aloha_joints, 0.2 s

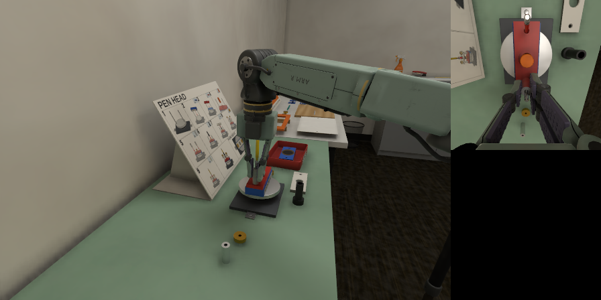R joints -48 104 82 96 75 96 55, 742 -11 903, 0 0 -100, -97 25 0, 13. Torso joints 590. Camera 761 541 1186, 9 -92 -38, -100 -9 -2
[-0.843, 1.813, 1.431, 1.671, 1.312, 1.683, 0.968, 0.11, 0.590]

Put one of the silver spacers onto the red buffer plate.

[-0.844, 1.813, 1.432, 1.673, 1.313, 1.681, 0.967, 0.26, 0.590]
